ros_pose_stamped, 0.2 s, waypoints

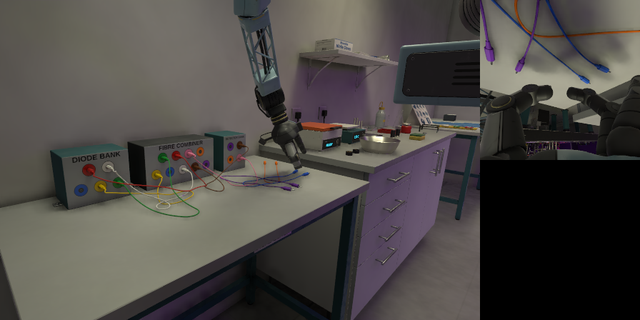R 570 -241 59, -33 -26 -91, 51 -86 6, 23, tips 0 -24 158, 30 125 157, 0 22 160, -30 124 158. Camera 68 702 330, 62 -74 -24, -76 -65 2
pose: {position: {x: 0.5700, y: -0.2407, z: 0.0592}, orientation: {x: 0.942, y: 0.255, z: -0.200, w: 0.086}}
gripper: {position: 0.0231}
thumb: {thumb_x: 0.0000, thumb_y: -0.0244, thumb_z: 0.1583}
index: {index_x: 0.0303, index_y: 0.1248, index_z: 0.1569}
middle: {middle_x: 0.0000, middle_y: 0.0219, middle_z: 0.1598}
ring: {ring_x: -0.0303, ring_y: 0.1237, ring_z: 0.1580}

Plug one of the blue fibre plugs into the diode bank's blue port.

pose: {position: {x: 0.5770, y: -0.2859, z: 0.0533}, orientation: {x: 0.908, y: 0.358, z: -0.186, w: 0.114}}
gripper: {position: 0.0229}
thumb: {thumb_x: 0.0000, thumb_y: -0.0248, thumb_z: 0.1582}
index: {index_x: 0.0303, index_y: 0.1243, index_z: 0.1578}
middle: {middle_x: 0.0000, middle_y: 0.0217, middle_z: 0.1598}
ring: {ring_x: -0.0303, ring_y: 0.1251, ring_z: 0.1573}
